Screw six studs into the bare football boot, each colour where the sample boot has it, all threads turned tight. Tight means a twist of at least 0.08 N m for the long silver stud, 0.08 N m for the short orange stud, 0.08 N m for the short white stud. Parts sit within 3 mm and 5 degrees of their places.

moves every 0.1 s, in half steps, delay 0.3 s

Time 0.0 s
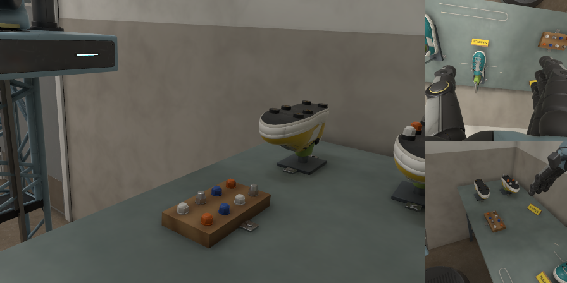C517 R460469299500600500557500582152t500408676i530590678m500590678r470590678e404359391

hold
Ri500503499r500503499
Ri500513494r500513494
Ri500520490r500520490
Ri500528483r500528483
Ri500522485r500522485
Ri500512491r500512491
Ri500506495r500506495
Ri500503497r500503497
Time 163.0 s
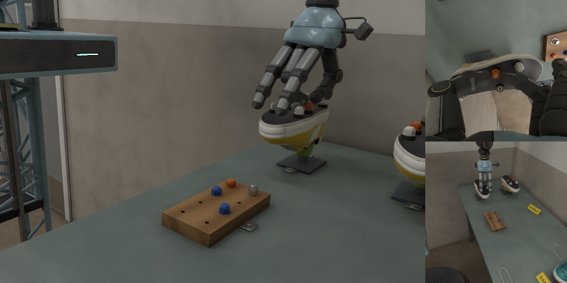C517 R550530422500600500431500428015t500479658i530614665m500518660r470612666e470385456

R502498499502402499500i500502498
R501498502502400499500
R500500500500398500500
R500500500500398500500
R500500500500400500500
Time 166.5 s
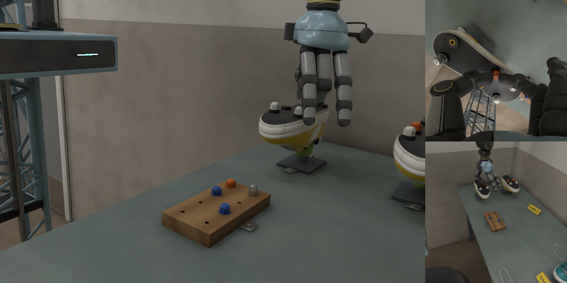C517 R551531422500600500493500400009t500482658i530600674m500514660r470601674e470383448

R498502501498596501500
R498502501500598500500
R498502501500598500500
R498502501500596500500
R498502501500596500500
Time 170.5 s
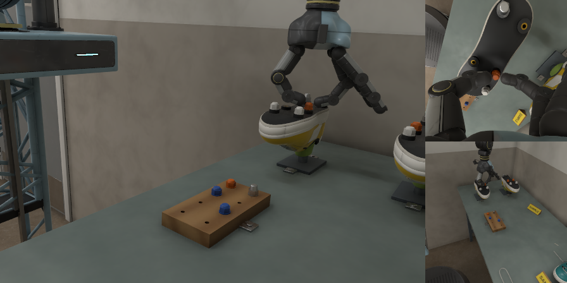C517 R551532422500600500598500481015t500480658i530625657m500518660r470624657e470380429

R499500498500536500500t500500499m500498499
R499500498500566500500t500501498i500497503m500496497r500497503
R499502498500590500500t500502498i500493506m500495497r500493506e503506546
R499502498500600500500t500503498i500493506
R497500500500600500500i500493506m500494498r500492506
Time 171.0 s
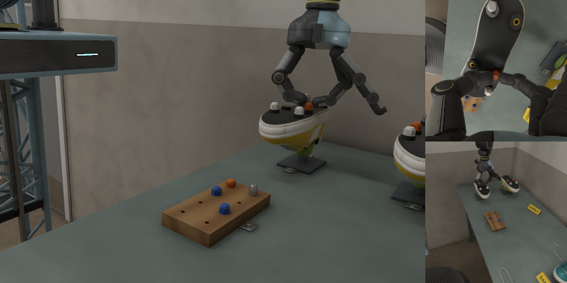C517 R551531422500600500592500462008t500483658i530625657m500514660r470624657e470380431

R497500500500598500500t500504498i500492506m500494497r500492506
R499500498500598500500i500492506m500493497r500492506
R500500500500598500500r500492505
R500500500500600500500i500494504r500492505
R498502501500600500500i500495503r500492505
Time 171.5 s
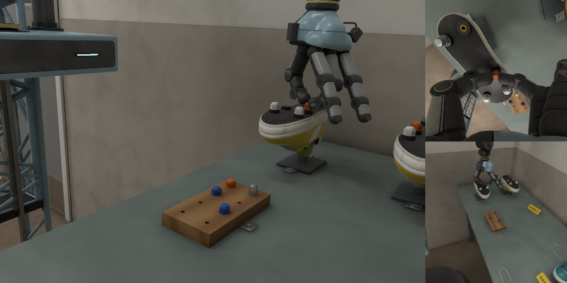C517 R550531422500600500526500403008t500482658i530614666m500514660r470613666e470381443

R498502501500598500500r500492505
R500502500500598500500i500496502r500494503e505520555
R500502500501598502500i500496502r500497501
R500502500498598501500t500505498i500495502r500498501
R500502500498598501500i500495502r500497501
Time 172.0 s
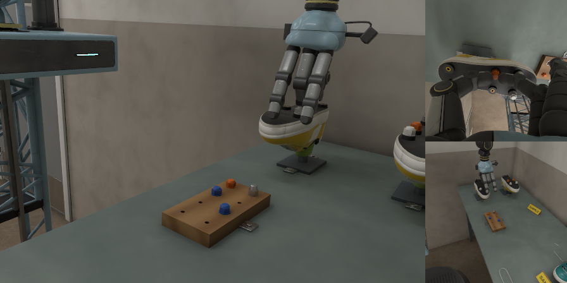C517 R550531422500600500438500421008t500482658i530606671m500514660r470601674e470384455

R500502500500596500500i500495502
R499502498500594500500i500494503
R497502500500594500500r500498501
R498502501500574500500
R499502498501536502500
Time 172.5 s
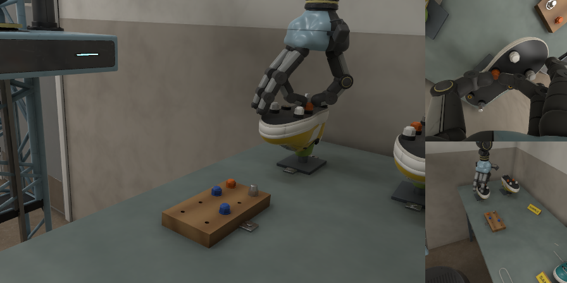C517 R550531422500600500400500501008t500483658i530598674m500514660r470596676e471390468

hold
R499502498
hold
Rt500502499m500497499
R499500498t500501500m500499500
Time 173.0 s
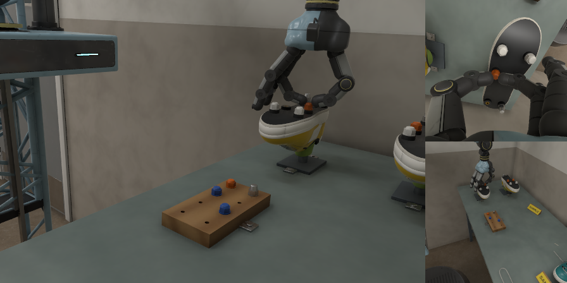C517 R550531422500600500409500542008t500483658i530594677m500514660r470595676e472395475

R499498498500490500500t500499500m500501500
R499496498500478500500e496496498
R499494498500458500500t500498500m500502500
R498496501500428500500t500497500i500511494m500504500r500511494
R499496498500408500500i500515492r500515492
R500496497499404498500i500518489r500517490
R502498499500404500500i500517489r500516490
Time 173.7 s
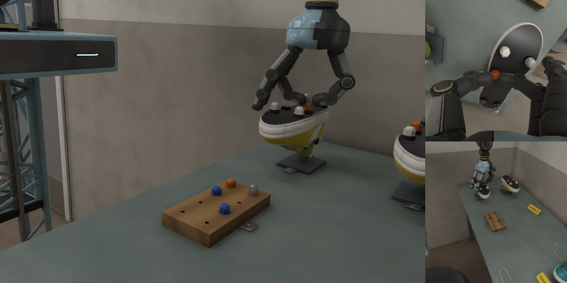C517 R550531422500600500404500526009t500482658i530594677m500514660r470595676e472393474

R500500500500402500500i500514490r500514490
R502500499500402500500i500510492r500510492
R500498500500404500500i500506495r500506495
R500498500500404500500
R502500499502402499500r500504496
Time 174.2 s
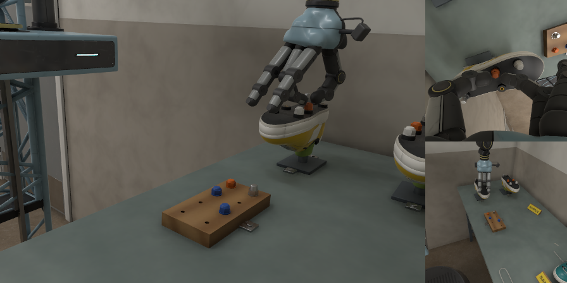C517 R550530422500600500419499442015t500480658i530618662m500518660r470618663e470387461

R500500500502402499500
R500498500500400500500
R500498500500400500500r500504496
R500500500500400500500e499492460
R500500500500398500500
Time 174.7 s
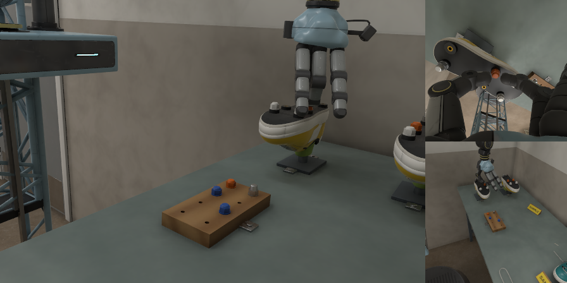C517 R551530422500600500506500400015t500479658i530624657m500518660r470622660e469382445

R500500500500398500500
R502502499500400500500
R500504500500400500500
R498504501500398500500
R498504501500398500500
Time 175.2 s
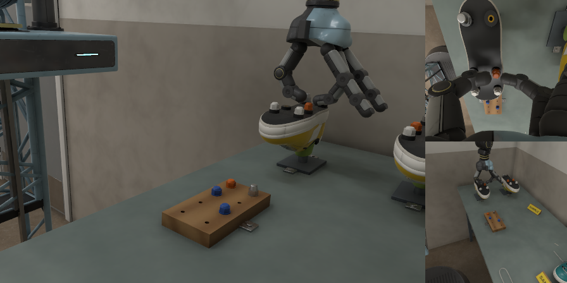C517 R551530422500600499585500447015t500479658i530624657m500518660r470622660e469380434

R500504500500400500500
R500504500500420500500
R500502500501458502500
hold
hold
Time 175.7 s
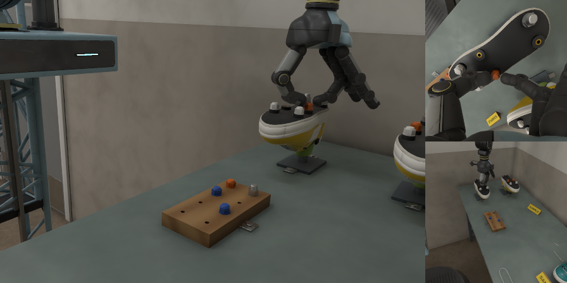C517 R551531422500600499596500529015t500479658i530624657m500518660r470622660e469380424

hold
Rt500503500m500497500r500503497
R499500498500504500500t500505500m500495500
R499500498500514500500t500505500m500495500
R500498500500530500500t500504500m500495500
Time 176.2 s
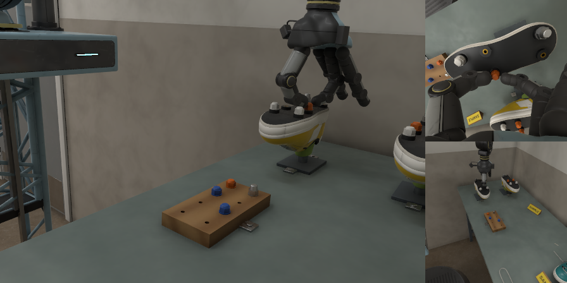C517 R551532422500600500589500546015t500479658i530624657m500518660r470622660e470380422

R500500500500560500500t500500499m500498499r500503497e500498533
R500500500500586500500t500502498i500497502m500495497r500501499
R500502500500598500500i500494505r500498502
R499502498500602500500t500504498i500493506m500494497r500497503
R499500498500602500500i500492506r500496503
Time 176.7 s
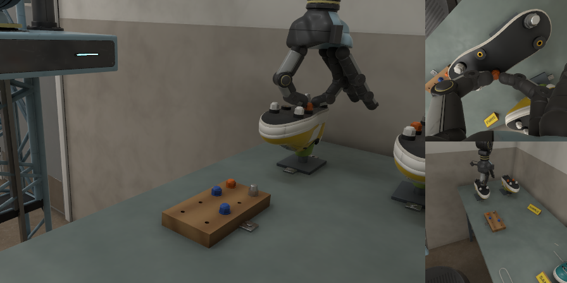C517 R551532422500600500599500514009t500482658i530624657m500515661r470620661e470380425

R499500498500602500500i500492506m500493497r500495504
R499502498500602500500i500492506m500492496r500495503
R499502498500600500500i500492505r500496502
R497500500500600500500i500492505r500497502
R497502500498602501500i500493504r500492505
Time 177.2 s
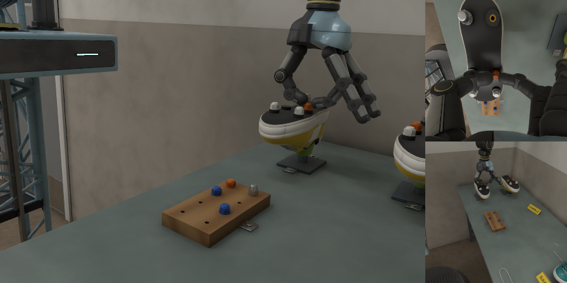C517 R551532422500600500569500428009t500482658i530613666m500514660r470613667e470381436

R497502500498602501500i500493504r500492505e504514556
R497502500500600500500i500493503r500495503
R497502500500598500500i500495503r500497502
R497502500500596500500i500495502r500497501
R497502500498596501500
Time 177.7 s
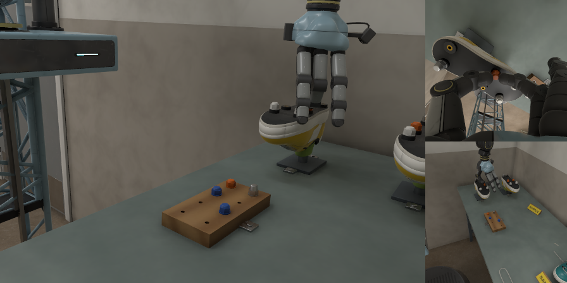C517 R551531422500600500473500404009t500482658i530601674m500514660r470603673e471384451

R498502501498598501500
R498502501500598500500t500505497i500498501r500497501e504526556
R498502501500596500500r500495502
R498502501500596500500
R498502501501598502500
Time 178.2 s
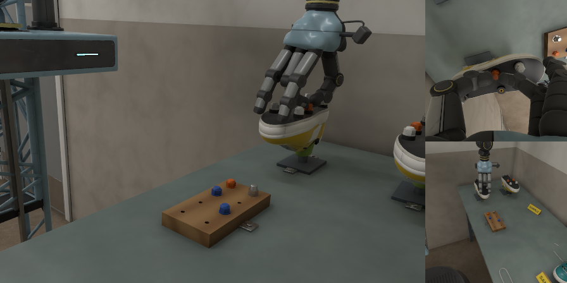C517 R550531422500600500411500454009t500482658i530596676m500514660r470600674e471387462

R498502501500592500500
R498502501500560500500
hold
hold
hold
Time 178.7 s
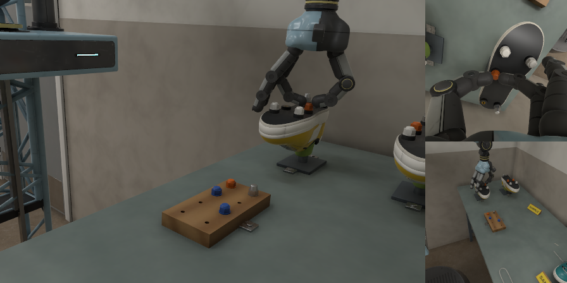C517 R550531422501600500407501538009t500482658i530594677m500514660r470595676e472394475

R500500500t500503499m500496498
R500498500500496500500t500501500m500499500
R500496500500486500500t500499500m500501500
R500494500500472500500
R499496498498444501500t500498500m500502500
R499496498500418500500t500497500i500514493m500504500r500513493
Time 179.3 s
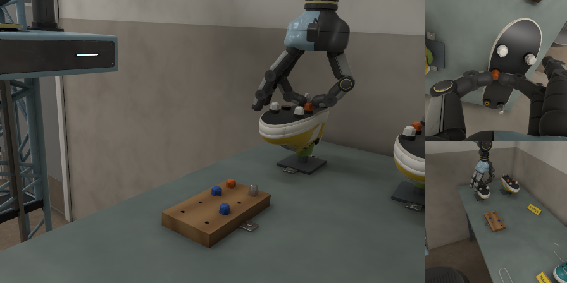C517 R550531422500600500409500541009t500482658i530594677m500514660r470595676e472395476

R499496498500406500500t500498500i500519489r500520489
R500496497500404500500i500522486r500520488e496476457
R502498499500404500500i500515489r500515489
R500500500500402500500i500512491r500511491
R500500497500400500500i500507494
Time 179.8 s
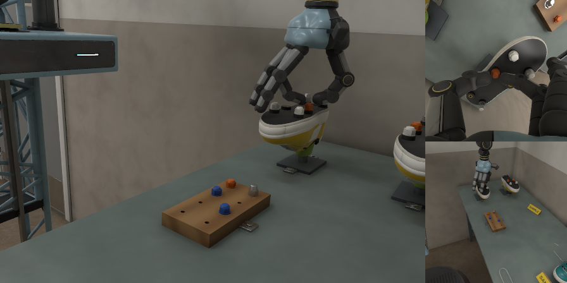C517 R550530422500600500401500485014t500480658i530605671m500517660r470606671e471390467

R500498500500400500500i500505496
R501500502500402500500r500502498
R500500500502402499500
R500500497502400499500
R502498499500400500500
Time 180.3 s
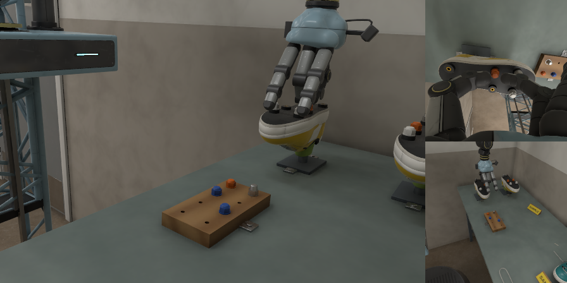C517 R550530422500600499453499412016t500479658i530623658m500518660r470623658e470384455

R500500500500400500500e499494463
R501502502500402500500
R500504500500402500500
R500504500500400500500
R500504500500400500500
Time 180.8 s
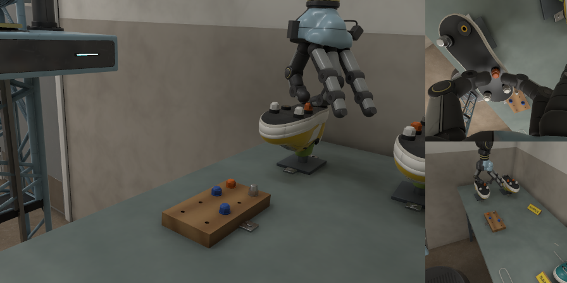C517 R551531422500600500543500410016t500479658i530625657m500518660r470624657e470381443

R500504500500414500500
R500502500500450500500
hold
hold
hold
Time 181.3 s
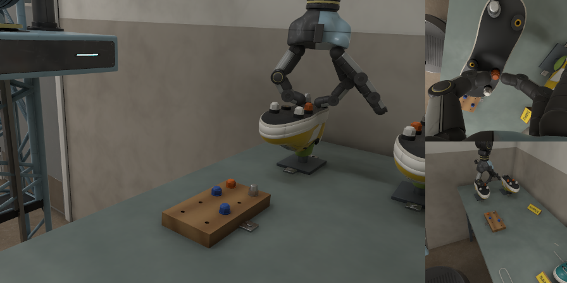C517 R551532422500600499597500477016t500479658i530625657m500518660r470624657e470380432

Rt500503500m500497500
R499500498500504500500t500505500m500495500
R499500498500514500500t500505500m500495500
R500500500502530499500t500504500m500495500
R498500501502558499500t500500499m500499499
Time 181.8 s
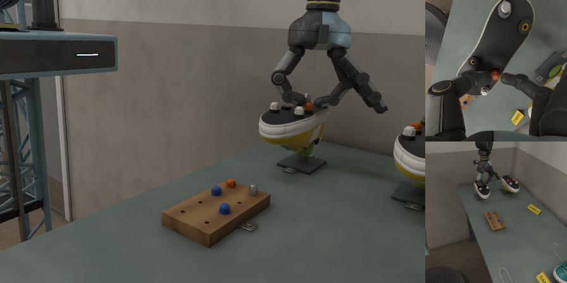C517 R551532422500600499599500484015t500480658i530625657m500518660r470624657e470380431

R500500500501584502500t500501498i500498502m500496497r500498503
R500502500501598502500t500502498i500495504m500495497r500495504
R499502498500600500500t500503498i500493506m500494497r500493506
R497500500500600500500i500492506m500494497r500492506
R497500500498600501500t500504498i500492506m500493497r500492506
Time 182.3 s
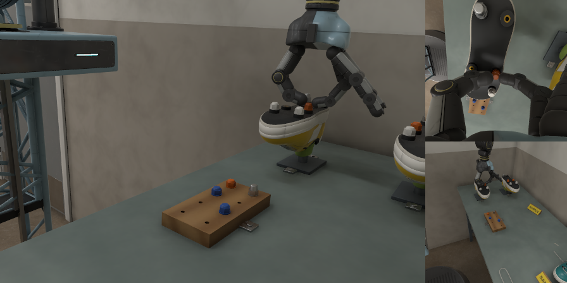C517 R551532422500600500584500445009t500482658i530625657m500515660r470624657e470381435

R497500500498600501500i500492506r500492506
R497500500500600500500i500492505r500492505e502514554
R497500500500600500500i500492505r500492505
R497500500500600500500i500492505r500492505
R498502501500600500500i500492505r500492505
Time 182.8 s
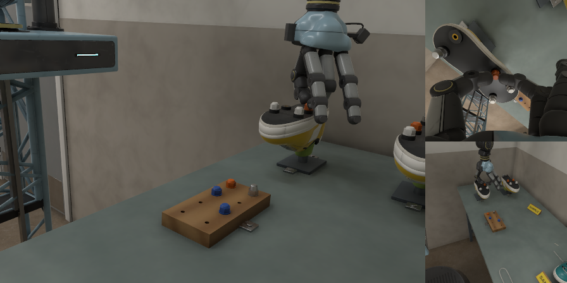C517 R551532422500600500505500400009t500482658i530613666m500514660r470613666e470383447

R498502501500598500500i500492504r500492504
R498502501500598500500r500492504
R498502501500598500500
R498502501498598501500i500496502r500496502
R498502501498596501500
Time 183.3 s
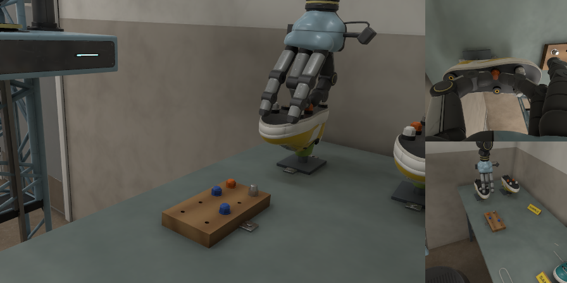C517 R550532422500600500423500436008t500482658i530601674m500514660r470601673e471387460

R498502501500594500500e505530552
R498500501500584500500
R500502500500548500500
hold
hold
